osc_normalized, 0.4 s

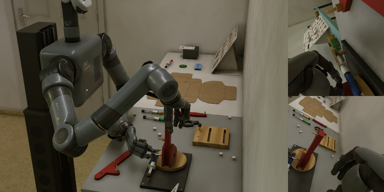R 533 -273 302, 0 0 -100, 33 94 0, 30, tips 17 23 123, 26 70 125, 6 70 124, -13 40 67. L 413 -117 80, 93 3 -35, -4 100 0, 2, tips 17 -33 123, 25 -59 124, 6 -45 63, -14 -43 56. Base. Camera 721 -1365 907, -24 88 -41, 97 25 -1

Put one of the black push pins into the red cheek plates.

[0.000, 0.000, 0.000, 0.000, 0.000, 0.000, 0.37, 0.000, 0.000, 0.000, 0.000, 0.000, 0.000, 0.000, 0.000, 0.000, 0.000, 0.000, 0.000, 0.063, -0.004, -0.001, 0.003, 0.003, 0.003, 1.00, 0.000, 0.000, 0.000, 0.000, 0.000, 0.000, 0.000, 0.000, 0.000, 0.000, 0.000, 0.000, 0.000, 0.000, 0.000]
